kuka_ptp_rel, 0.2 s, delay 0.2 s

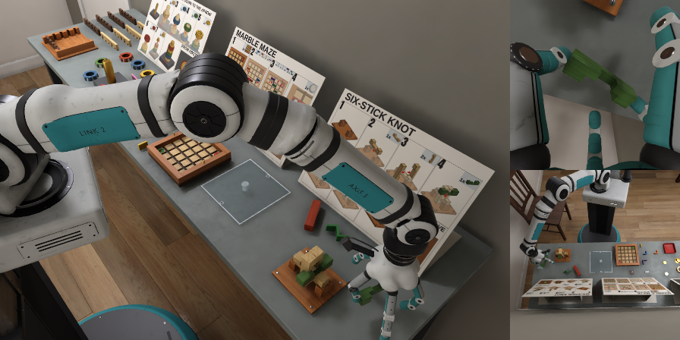R joints 30 67 62 0 50 -12, 650 -340 66, 0 0 -100, 95 -31 0, 90, tips 0 -55 147, 91 -29 144, 32 47 147, -28 38 146, -99 -32 140. Torso joints 776. Base. Camera 210 -630 862, 31 66 -69, 91 -42 0

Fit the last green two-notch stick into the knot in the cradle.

PTP_REL {A1 -1.42, A2 -7.46, A3 9.68, A4 0.01, A5 -2.57, A6 -0.84}
GRIP(75.4)
SET_little({little_x -1.8, little_y -0.7, little_z -1.6})
